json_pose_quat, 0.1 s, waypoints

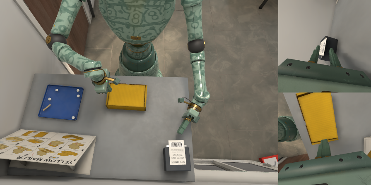R 471 -115 148, 0 17 -99, 100 0 0, 0. L 652 257 86, 85 -51 -14, -17 -1 -99, 31. Base. Camera 833 68 1029, -37 -3 -93, -6 100 -1
{"right": {"position": [0.471, -0.115, 0.148], "rotation": [0.060, -0.704, -0.705, -0.061], "gripper": 0.000}, "left": {"position": [0.652, 0.257, 0.086], "rotation": [0.297, -0.405, 0.638, -0.584], "gripper": 0.031}, "base": [0.000, 0.000, 0.000]}

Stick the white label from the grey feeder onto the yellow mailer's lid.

{"right": {"rotation": [0.058, -0.703, -0.706, -0.060]}, "left": {"position": [0.658, 0.261, 0.084], "rotation": [0.315, -0.387, 0.627, -0.598]}, "base": [0.000, 0.000, 0.001]}
